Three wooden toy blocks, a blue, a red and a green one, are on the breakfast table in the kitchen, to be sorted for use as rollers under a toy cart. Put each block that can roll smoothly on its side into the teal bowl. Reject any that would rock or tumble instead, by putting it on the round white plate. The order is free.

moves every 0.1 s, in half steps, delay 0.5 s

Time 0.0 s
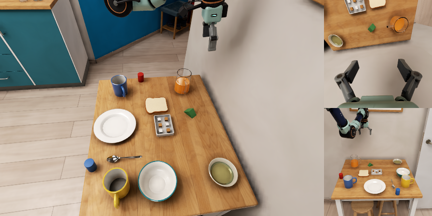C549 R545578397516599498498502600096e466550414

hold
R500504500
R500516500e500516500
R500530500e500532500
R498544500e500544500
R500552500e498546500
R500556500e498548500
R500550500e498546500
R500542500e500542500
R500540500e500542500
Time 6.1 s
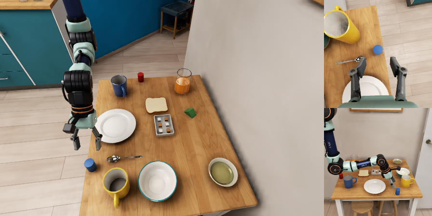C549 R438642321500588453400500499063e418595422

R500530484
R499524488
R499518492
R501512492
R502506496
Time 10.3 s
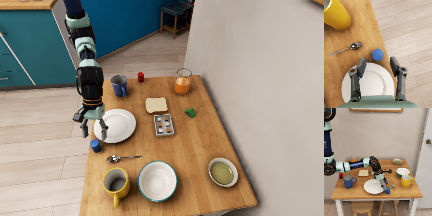C549 R438650336494589455401500513063e414594433

R500506496500500500460
R500502498498500500460
R500502500500500500460
R500502502500500500460
R500500498500500500466
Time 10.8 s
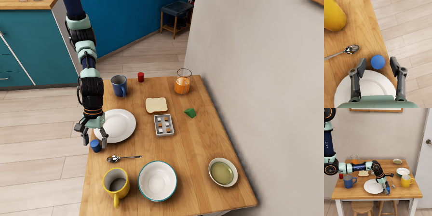C549 R437656333494589455401500513063e415595430

hold
hold
hold
R502478500
R508456501
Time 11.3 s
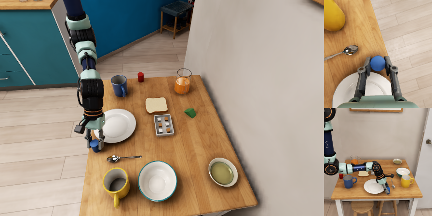C549 R437657333494589455401500513033e415595430

R536438498500492500500
R568436495500482500500
R595440485500474500500
R605454480502470500500
R612462469502466500500
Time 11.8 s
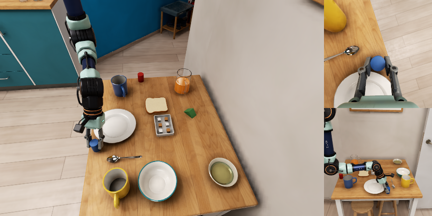C549 R438653333494589455401500513033e415595431

R613470461500466500500
R612476451500466498500
R609478445500466498500
R600482438500466498500
R596488430500466498500
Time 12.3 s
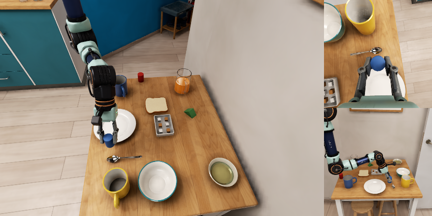C549 R460639329503589455400499492033e419595421

R591492423500466498500
R585496419500468498500
R569502423500474498500
R552508433500480500500
R530514455
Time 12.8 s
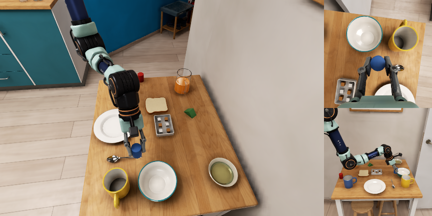C549 R486635314516589457407499463033e433590401

R515518472
R505514489500498498500
hold
hold
hold
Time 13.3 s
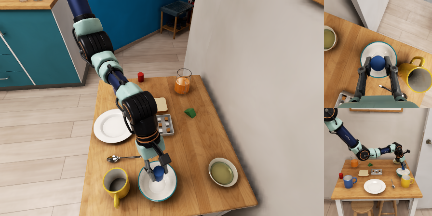C549 R502636296524589462416500445033e446578382

R502520500
R500540498
R500550500
R500546500
R500542500
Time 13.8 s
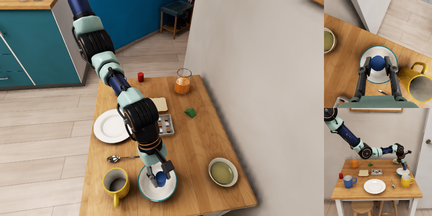C549 R503638295525589462417500445033e446577380

R500538500
R500530500
R500526500
R500518500
R500512500
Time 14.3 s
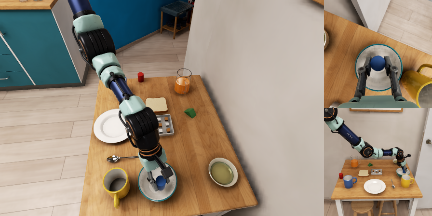C549 R503649294525589462417500445033e448575377

hold
R500502500500500500513
hold
hold
hold
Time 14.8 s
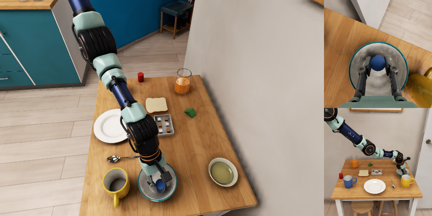C549 R503655294525589462417500445033e450572375

hold
hold
R498476504
R497450512
R502442538
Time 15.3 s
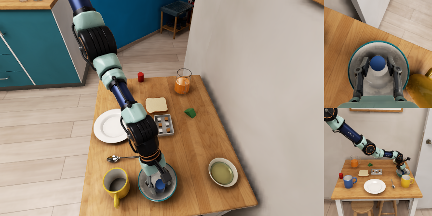C549 R503655294525589462417500445047e450572374

R510444563500496500500
R521462588500492502500
R528476600500488502516
R533486609502486500500
R533490609502486500500
R533494609502486502500
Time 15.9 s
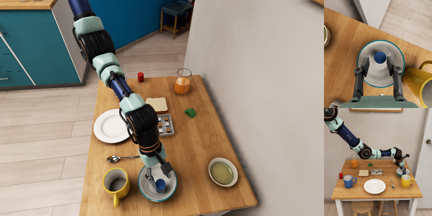C549 R504644301526589462417500444046e445581385

R535494611502486502500
R533496609502486500500
R535496613502484500500
R535498611502484500500
R537498611502486500500
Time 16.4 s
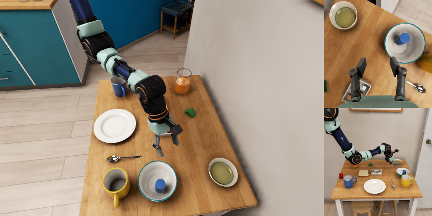C549 R512640328529589466424500435062e440589402

R535502609502486500500
R537502611500484500500
R537504609500484500500
R536506605502486500500
R533512591502490500500
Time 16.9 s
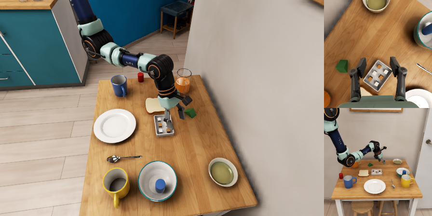C549 R520639356533590470432500426062e436592413

R531514575502492500500
R525516548
R516518525
R507514507
hold
